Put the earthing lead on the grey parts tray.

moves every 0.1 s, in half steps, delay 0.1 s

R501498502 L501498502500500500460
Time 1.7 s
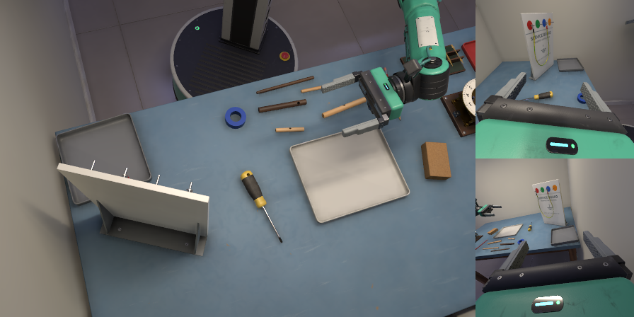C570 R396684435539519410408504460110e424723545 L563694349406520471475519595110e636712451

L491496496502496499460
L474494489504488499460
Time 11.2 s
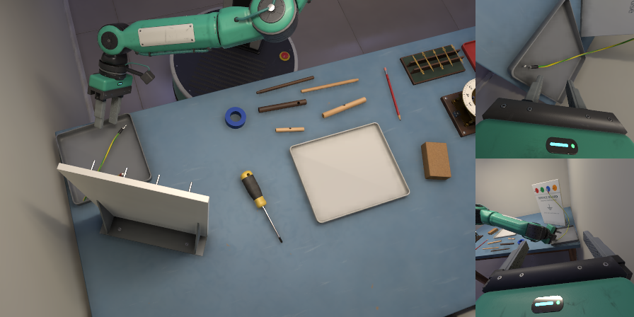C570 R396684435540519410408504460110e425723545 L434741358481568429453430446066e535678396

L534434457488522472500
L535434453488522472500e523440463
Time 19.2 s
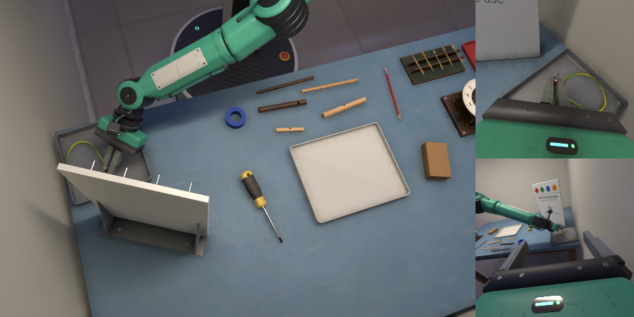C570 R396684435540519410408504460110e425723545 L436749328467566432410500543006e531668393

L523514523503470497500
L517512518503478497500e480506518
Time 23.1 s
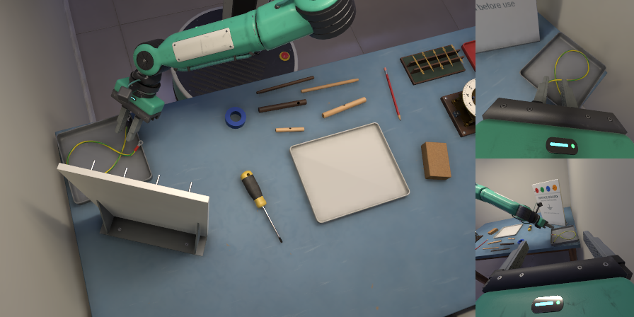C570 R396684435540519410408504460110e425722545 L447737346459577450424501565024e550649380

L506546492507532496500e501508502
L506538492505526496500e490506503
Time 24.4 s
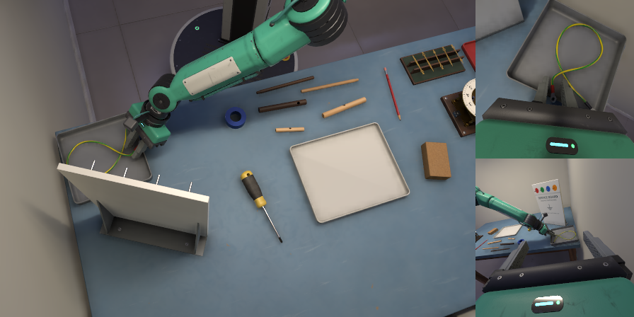C570 R396684435540519410408504460110e425723545 L448754344453580463438500579010e548657382

hold
hold
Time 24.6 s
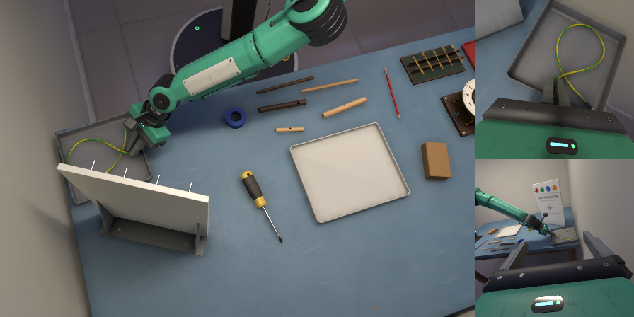C570 R396684435540519410408504460110e425723545 L448754344453580463438500579006e548657382

hold
L494496485499500502500
L485498467499502502500e480516512
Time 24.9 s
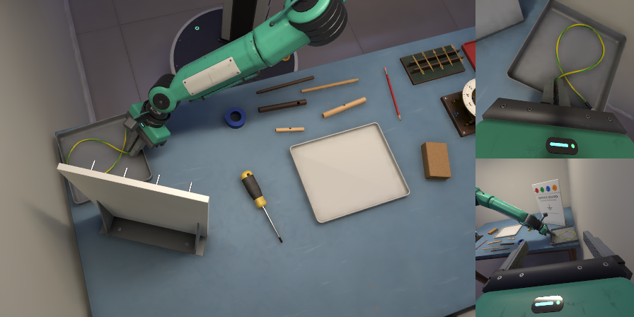C570 R396684435540519410408504460110e425723545 L447754343453580462438500579006e547657382

L480500458499502502500e475530515
L479500456497502503500
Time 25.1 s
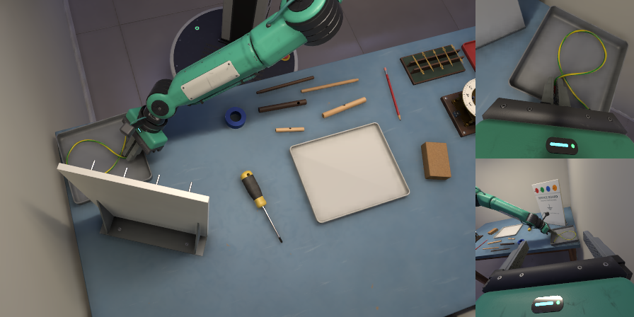C570 R396684435540519410408504460110e425723545 L445755338452579463439500579006e545660384

L482498457
L484496465497500503500
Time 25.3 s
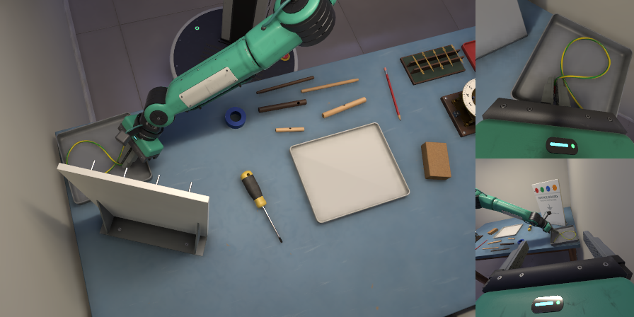C570 R396684435540519410408504460110e425723545 L443755333451579462439500580006e542662386

L490496480
L498496494499500502500
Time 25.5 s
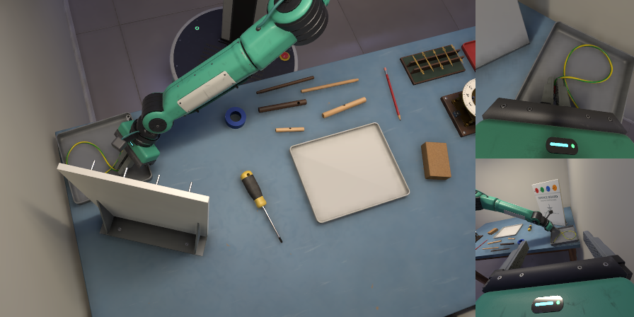C570 R396684435540519410408504460110e425723545 L441754330450578462439500580006e540663387

hold
hold
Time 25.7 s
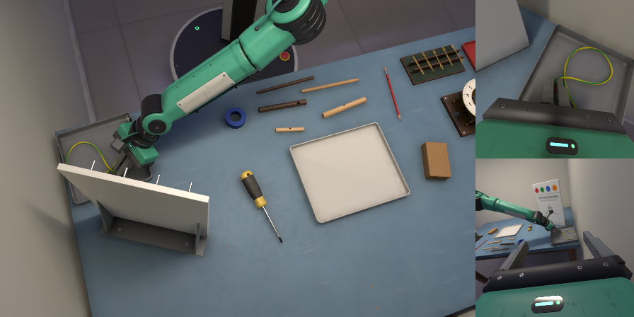C570 R396684435540519410408504460110e425723545 L441754330450578462439500580006e540663387

L503498503500500500531
hold
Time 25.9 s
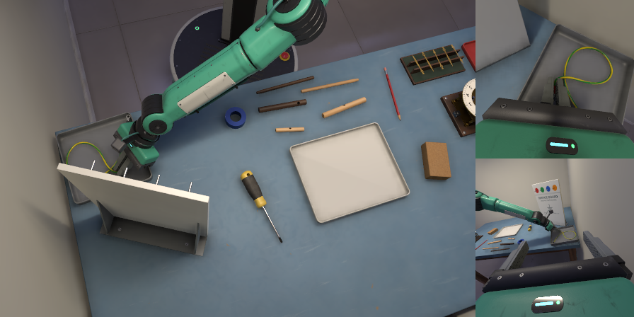C570 R396684435540519410408504460110e425723545 L441754330450578462439500580007e540663387

hold
hold
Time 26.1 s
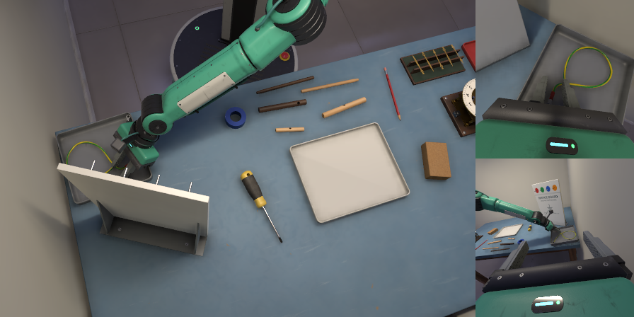C570 R396684435540519410408504460110e425723545 L441754330450578462439500580037e540664387

L502494501
L502480501
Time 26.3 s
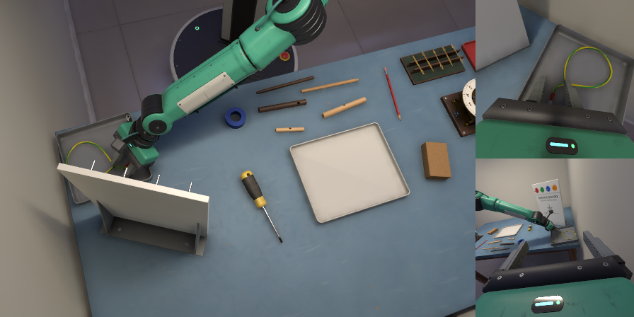C570 R396684435540519410408504460110e425723545 L441754330450578462439500580037e540663387

L505460503
L508434506
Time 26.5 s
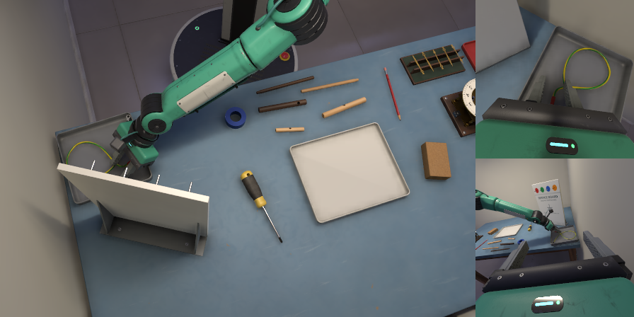C570 R396684435540519410408504460110e425723545 L441751330450578462439500580037e542661385

L513416509
L523408516e540424470
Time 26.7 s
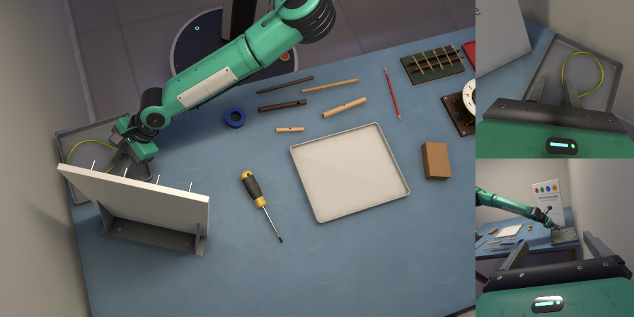C570 R396684435540519410408504460110e425723545 L442742331450577461439500579037e545654382

L532408524e546420473
L535412530
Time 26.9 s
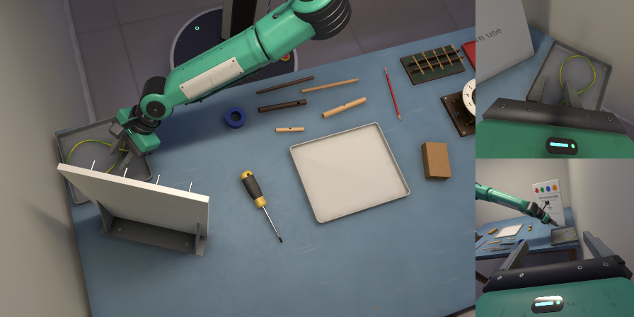C570 R396684435540519410408504460110e425723545 L445733333450577461439500579037e551645379

L537422527
L529438523
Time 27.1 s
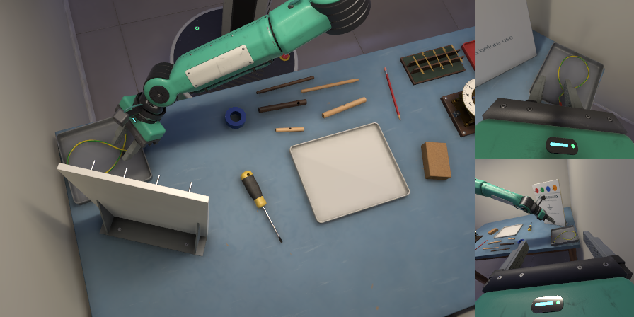C570 R396684435540519410408504460110e425722545 L449725336450577461439500579037e556639377

L521456515
L511478509
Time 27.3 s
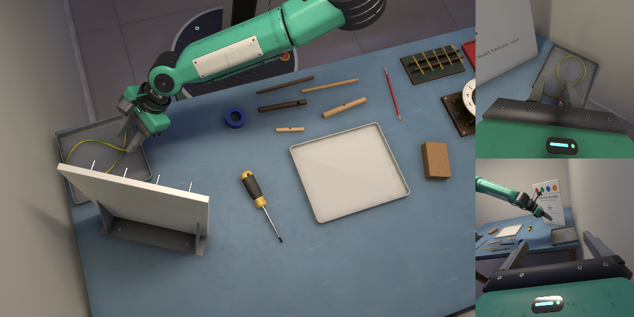C570 R396684435540519410408504460110e425722545 L451720338450577461439500579037e560635376

hold
hold
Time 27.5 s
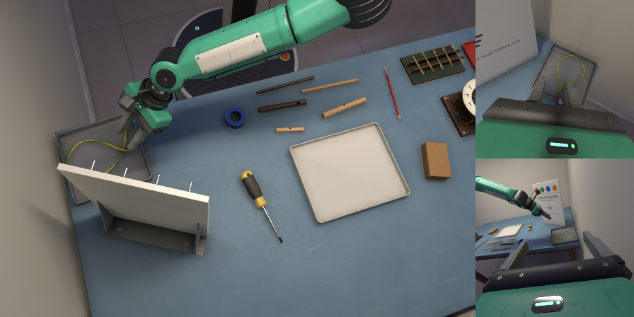C570 R396684435540519410408504460110e425722545 L451719338450578462439500579037e560635376

hold
L493506506500508500488
L482518511500516500500e476508504
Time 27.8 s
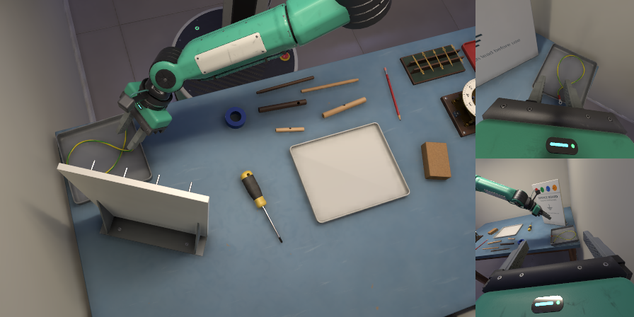C570 R396684435540519410408504460110e425722545 L451719338450578462440500580033e560635376

L468532519499524502500
L458540522499530504500
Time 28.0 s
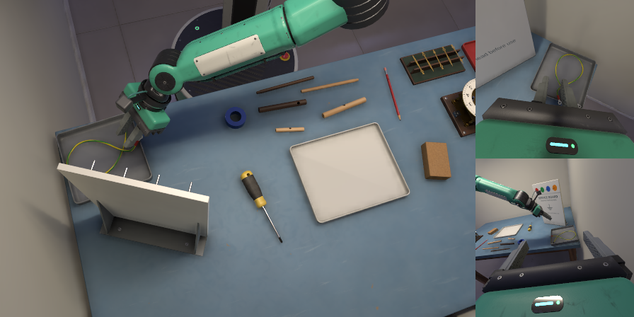C570 R396684435540519410408504460110e425723545 L448722339447578466446500584025e557636377

L455546525499534504500
L455546525499534502500
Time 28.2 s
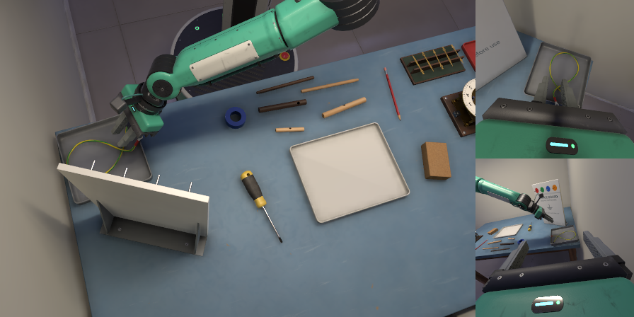C570 R396684435540519410408504460110e425723545 L443727342442577472456500590025e553641378

L454546527499534502500
L454546527499536502500
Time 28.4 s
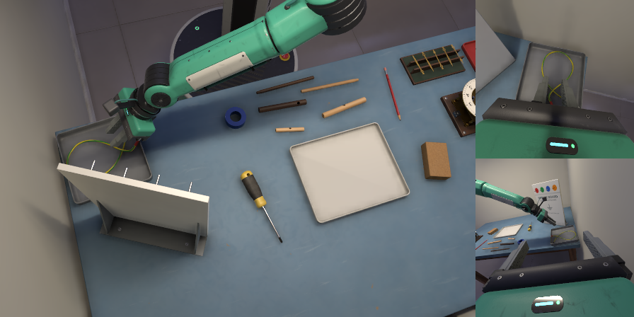C570 R396684435540519410408504460110e425722545 L438732344439577479467500595025e550648380

L456548527497536505500
L459546526497534505500
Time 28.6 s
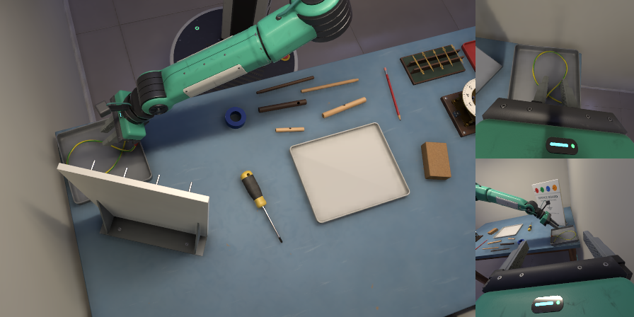C570 R396684435540519410408504460110e425722545 L433737347436576488480499598025e547659383

L469540521499530502500
L478534517499526502500
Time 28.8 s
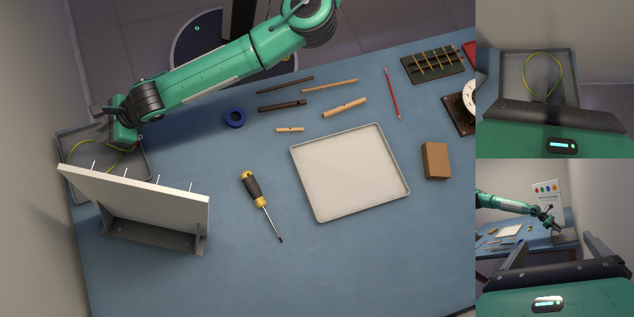C570 R396684435540519410408504460110e425722545 L428742349434575495492500600025e543668387

L485530513499516502500
L490530509
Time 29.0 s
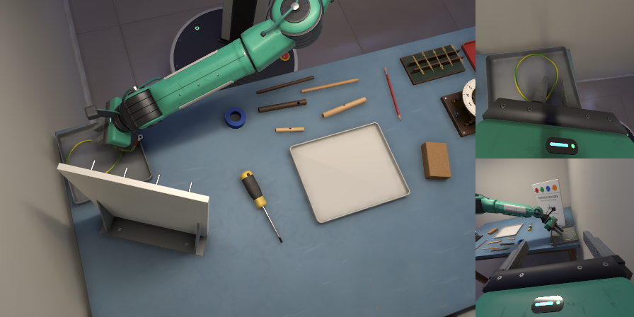C570 R396684435540519410408504460110e425723545 L426746351433575501501499600025e540672391

L495528505
L501530504
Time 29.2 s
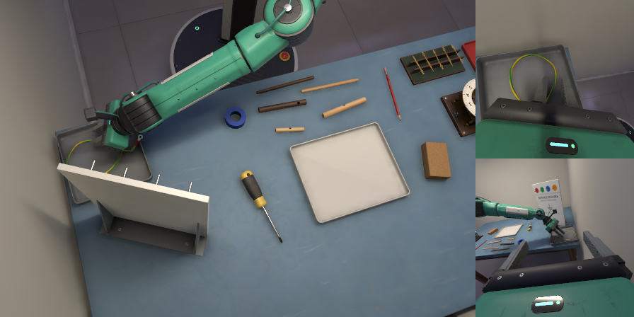C570 R396684435540519410408504460110e425723545 L425749351433574501502500600025e537675393

L502528501
L503526503
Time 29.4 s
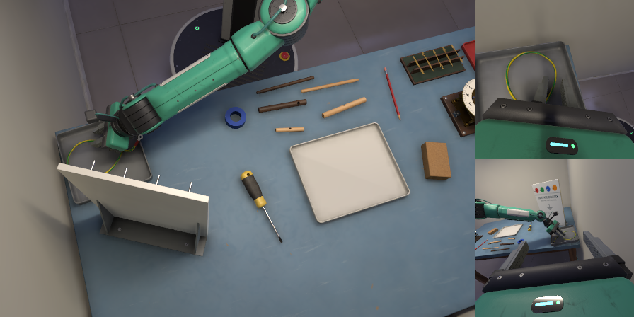C570 R396684435540519410408504460110e425723545 L425753351433574501502500600025e535677395

L502516501
L502504501
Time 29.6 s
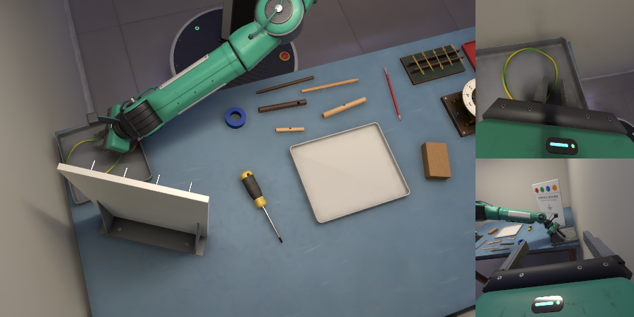C570 R396684435540519410408504460110e425723545 L425756351433574501502500600025e534678397

hold
L505498503500500500475
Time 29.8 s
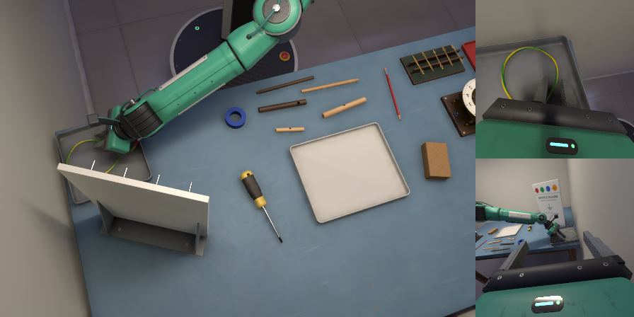C570 R396684435540519410408504460110e425722545 L424756351433574501502500600025e534678397

hold
hold
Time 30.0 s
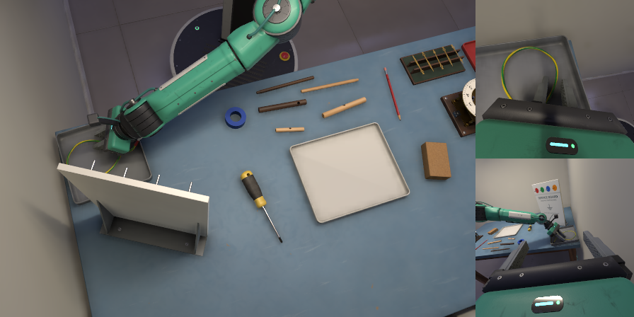C570 R396684435540519410408504460110e425723545 L425756351433574501502500600012e534678397

hold
hold
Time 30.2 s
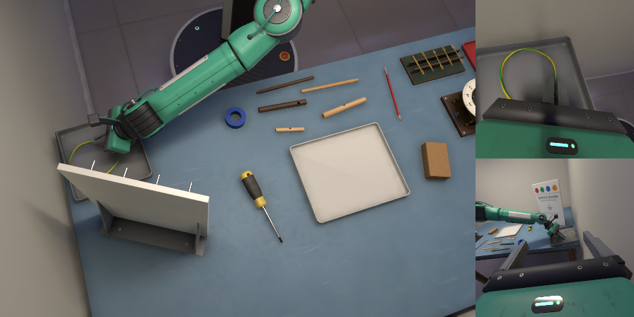C570 R396684435540519410408504460110e425723545 L425756351433574501502500600004e534678397

hold
L500494500
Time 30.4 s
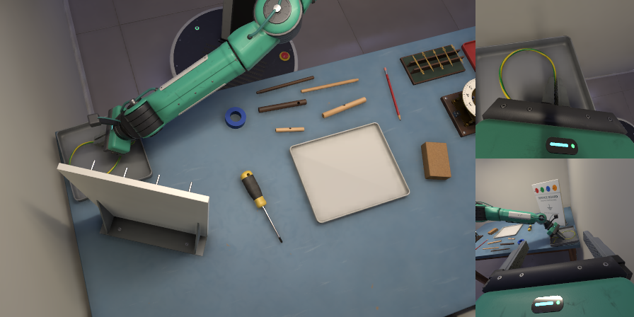C570 R396684435540519410408504460110e425723545 L425756351433574501502500600004e534678397

L499488496
L498488494500496500500
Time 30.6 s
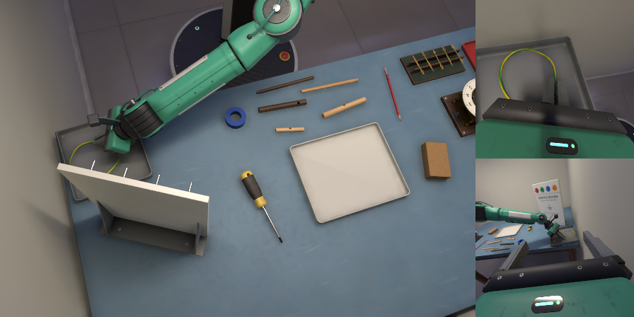C570 R396684435540519410408504460110e425723545 L424755351433574501502500600004e533678397

L500490492498492501500
L498494484498484501500
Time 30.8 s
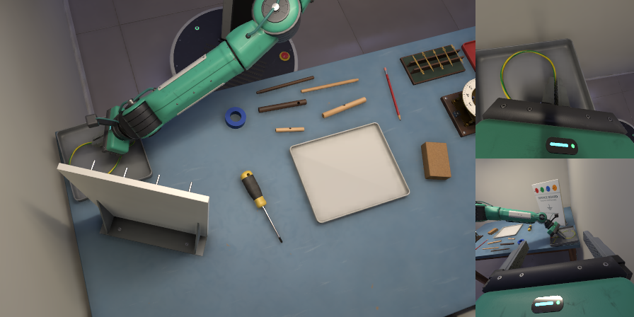C570 R396684435540519410408504460110e425723545 L424755350433574499499500600004e533677397

L497496476500476500500
L494500472500470500500
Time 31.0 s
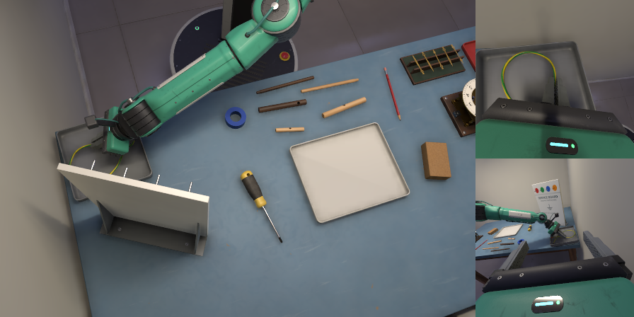C570 R396684435540519410408504460110e425723545 L423755347434575494491500600004e532677397

L494500471500468500500
L496498476498474501500
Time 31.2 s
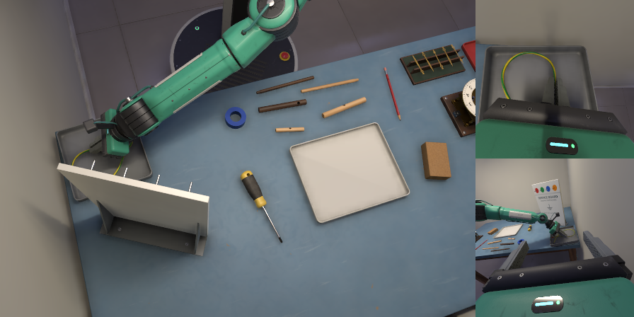C570 R396684435540519410408504460110e425723545 L422755344435575486479500598004e530676398

L498496484498480501500
L500496494
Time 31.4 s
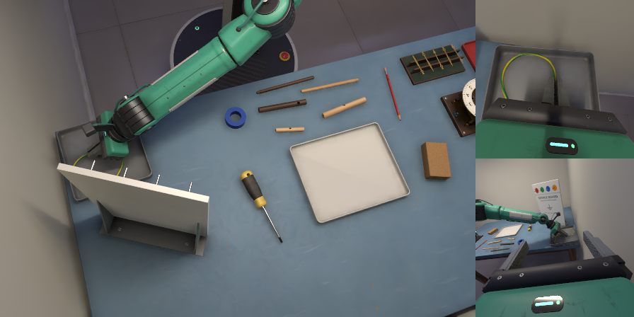C570 R396684435540519410408504460110e425723545 L422755342436574481472500596004e529675398

hold
hold
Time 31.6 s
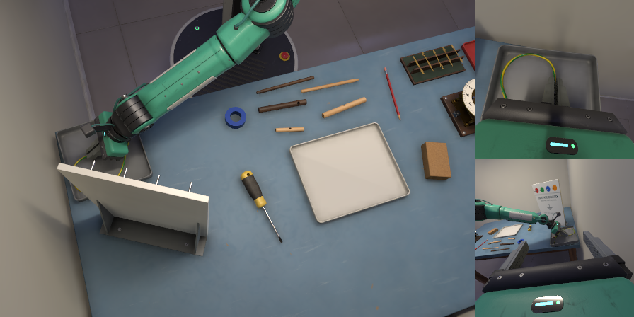C570 R396684435540519410408504460110e425723545 L422755341436574480471500596004e528675398

hold
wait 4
L505496503500500500529
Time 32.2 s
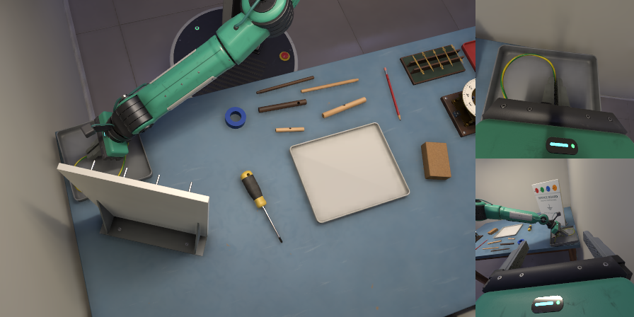C570 R396684435540519410408504460110e425723545 L422755341436574480471500596004e528675398

hold
hold
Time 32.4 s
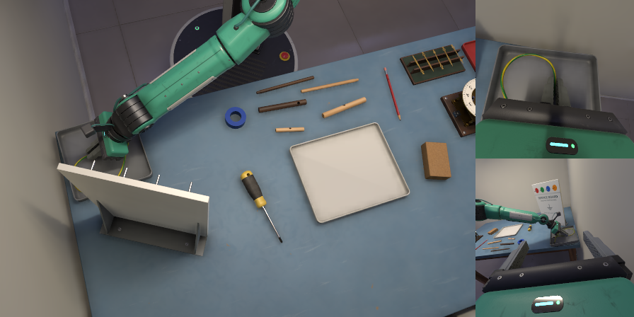C570 R396684435540519410408504460110e425723545 L422755341436574480471500596027e528675398

L503496503
L503484503
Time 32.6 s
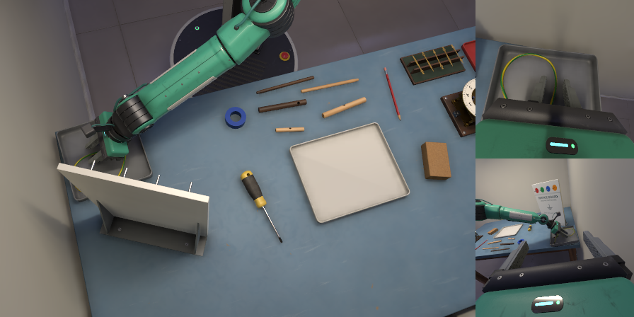C570 R396684435540519410408504460110e425723545 L422755341436574480471500596033e528675398

L503464503
L507438504500500500533
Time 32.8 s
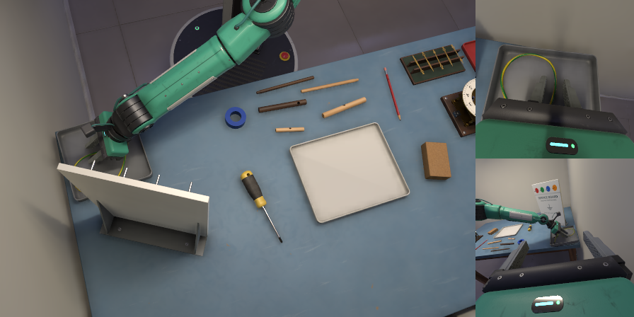C570 R396684435540519410408504460110e425723545 L422753341436574480471501596033e530672396

L516416506
L530402510
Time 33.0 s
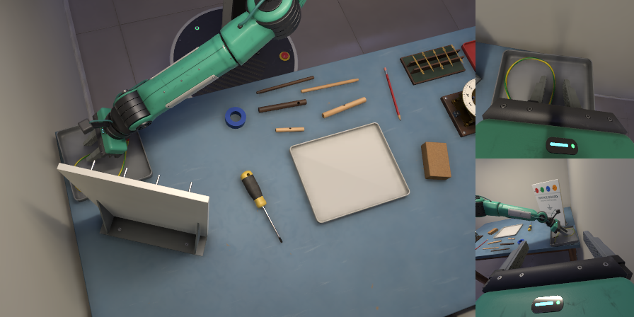C570 R396684435540519410408504460110e425723545 L422746342436574480471501596045e535664390

L544402517
L553406519e560394454
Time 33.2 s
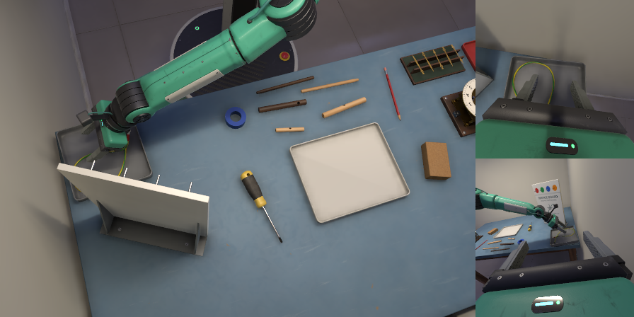C570 R396684435540519410408504460110e425723545 L426736343436574480470501595066e541653384

L555408520
L548422518
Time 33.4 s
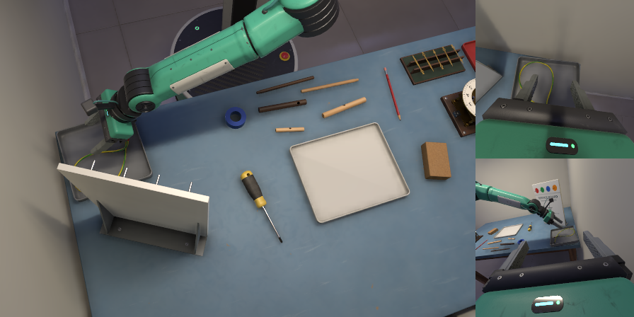C570 R396684435540519410408504460110e425723545 L431727344436574479470501595066e547641380

L537440515
L524464510
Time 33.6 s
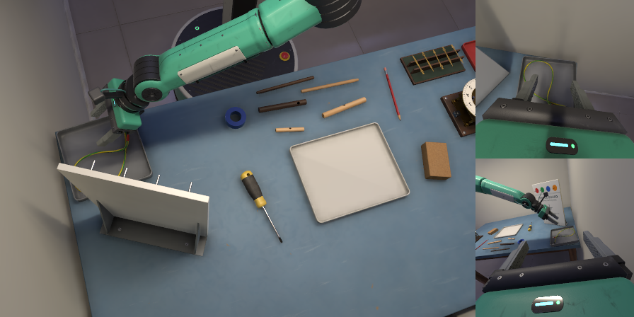C570 R396684435540519410408504460110e425723545 L436719346436574480470501595066e552635378

L512484505
hold
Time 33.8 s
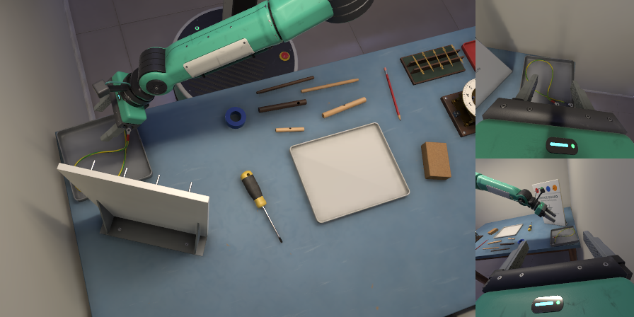C570 R396684435540519410408504460110e425723545 L438716347436574480470501596066e553633378

hold
hold
